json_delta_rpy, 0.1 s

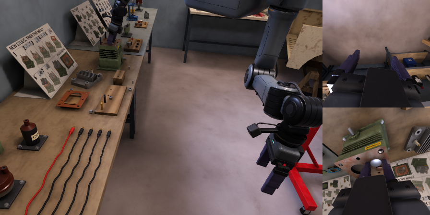R 43 -699 176, 15 -27 -95, 86 51 0, 37. L 361 441 193, 13 -4 -99, 87 48 9, 94. Base. Camera 880 488 673, -63 -54 -57, -69 72 8

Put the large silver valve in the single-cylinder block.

{"right": {"grip": 0.49}}
